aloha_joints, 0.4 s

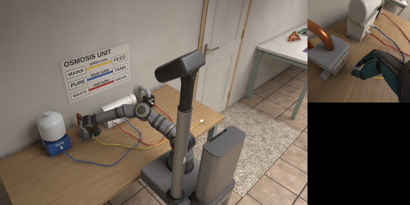R joints -6 69 55 61 100 -81 -20, 590 233 49, 38 28 -88, 1 -95 -30, 4, tips 14 28 105, 13 50 105, 5 38 53. Torso joints 557. Base. Camera -494 698 1074, 62 -55 -56, -66 -75 2
[-0.103, 1.203, 0.953, 1.060, 1.741, -1.407, -0.342, 0.04, 0.014, 0.028, 0.105, 0.013, 0.050, 0.105, 0.005, 0.038, 0.053, 0.557, 0.000, 0.000, 0.000]

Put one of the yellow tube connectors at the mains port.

[-0.110, 1.212, 0.951, 1.032, 1.740, -1.409, -0.359, 0.00, 0.016, 0.040, 0.101, 0.015, 0.038, 0.101, 0.005, 0.038, 0.053, 0.557, 0.000, 0.000, 0.000]
